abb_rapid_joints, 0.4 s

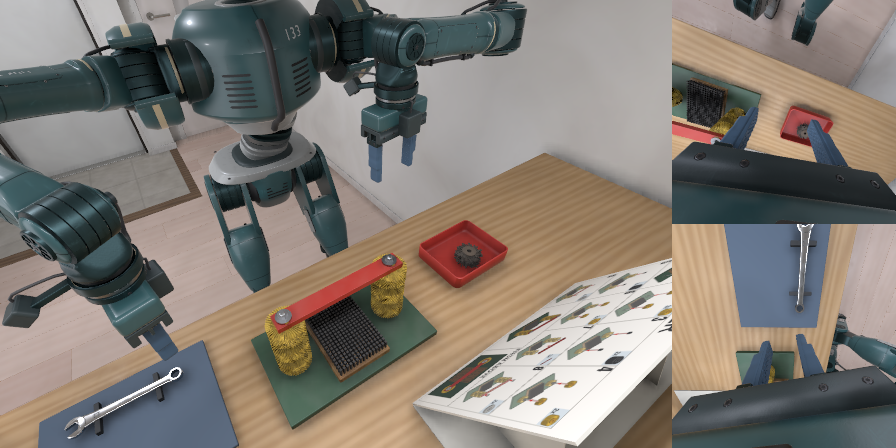R joints 115 57 -123 99 -79 76 111, 467 -320 162, 1 0 -100, -96 -28 -1, 34. L joints 96 41 -83 121 -82 97 -89, 365 129 225, 1 0 -100, -17 98 0, 70. Torso joints 374. Base. Camera 804 -205 571, -68 32 -66, 48 88 -6
T_ROB_R: MoveAbsJ [115.2,57.1,-123.3,99.5,-78.7,76.2,110.7], vmax, fine, tool0;
T_ROB_R: g_MoveTo 34.4;
T_ROB_L: MoveAbsJ [95.7,41.3,-83.5,121.1,-81.5,96.7,-89.4], vmax, fine, tool0;
T_ROB_L: g_MoveTo 69.7;
Set_torso [373.7];
Set_base [0.0,0.0,0.0];

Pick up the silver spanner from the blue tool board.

T_ROB_R: MoveAbsJ [108.7,67.4,-123.5,97.9,-85.1,72.9,110.2], vmax, fine, tool0;
T_ROB_L: MoveAbsJ [97.7,51.8,-80.3,133.8,-75.6,98.3,-86.5], vmax, fine, tool0;
Set_torso [372.4];
Set_base [-0.1,0.0,0.0];
